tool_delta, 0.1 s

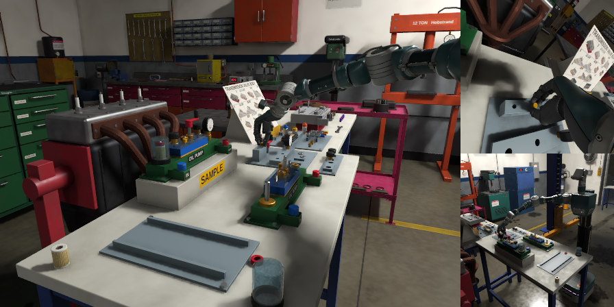R 123 325 1248, -2 100 4, -58 -5 81, 7, tips 15 34 124, 24 57 125, 7 57 125, -10 40 65, -21 39 58. Base. Camera 392, 0 28 96, 100 1 0

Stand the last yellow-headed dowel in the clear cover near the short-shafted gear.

R500501485500500500493t501507498i500497499m499498499r500500497l501500498 B500500500
